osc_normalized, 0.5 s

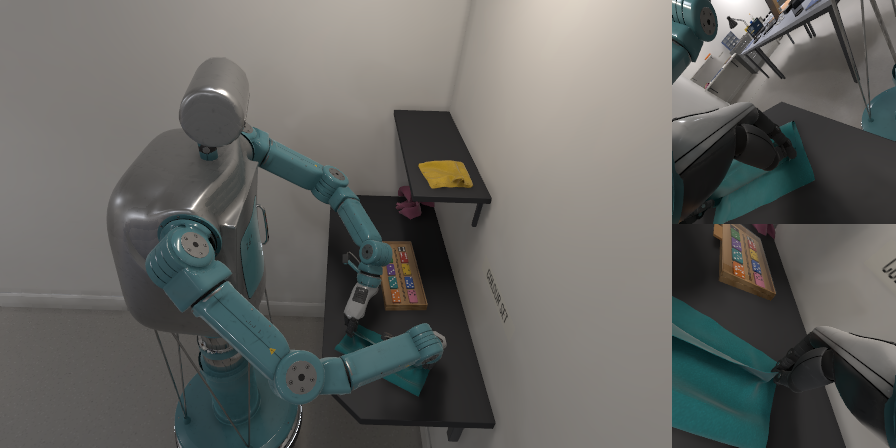R 588 -169 31, -2 -2 -100, 64 77 -2, 0, tips 13 44 124, 22 49 125, 4 49 126. L 400 -65 31, -1 -2 -100, 36 93 -2, 0, tips 9 -53 118, 20 -40 120, 11 -60 128. Base. Camera 345 -793 961, 0 79 -61, 100 2 3

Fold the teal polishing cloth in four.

[0.048, 0.080, -0.049, -0.160, 0.138, 0.034, 0.99, 0.000, 0.000, 0.000, 0.000, 0.000, 0.000, 0.000, 0.000, 0.000, 0.034, 0.080, -0.044, -0.257, 0.093, -0.076, 1.00, 0.000, 0.000, 0.000, 0.000, 0.000, 0.000, 0.000, 0.000, 0.000, 0.000, 0.000, 0.000]
